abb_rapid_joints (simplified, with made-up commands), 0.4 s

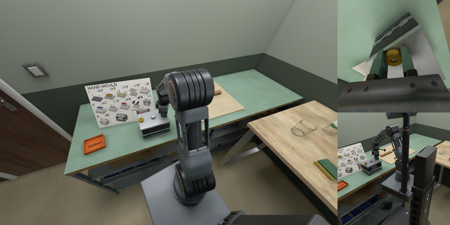R joints 11 19 112 0 49 114, 465 -80 132, -1 0 -100, -82 57 1, 29. Torso joints 529. Base. Head -28 48. Camera 9 130 696, 59 -31 -74, -47 -88 0
MoveAbsJ [11.2,19.4,112.2,0.2,48.8,113.7], v10, fine, tool0;
g_MoveTo 29.4;
Set_torso [529.3];
Set_base [0.0,0.0,0.0];
Set_head [-28.0,47.9];

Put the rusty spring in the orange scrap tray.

MoveAbsJ [11.2,19.2,112.1,0.3,49.0,114.9], v10, fine, tool0;
g_MoveTo 47.8;
